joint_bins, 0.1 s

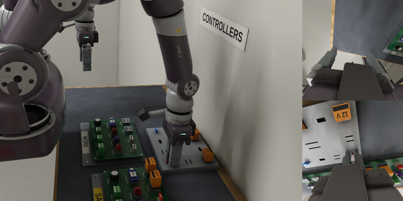R joints -11 33 33 94 0 20 16, 422 -115 29, -1 0 -100, -8 -100 0, 16. L joints 42 1 30 127 -1 22 -41, 245 357 147, 0 0 -100, 0 -100 0, 94. Torso joints 712. Base. Camera 126 -764 540, 29 85 -43, 95 -29 7

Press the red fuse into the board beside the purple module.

128 128 128 127 128 129 128 0 128 128 128 128 128 128 128 255 128 128 128 128
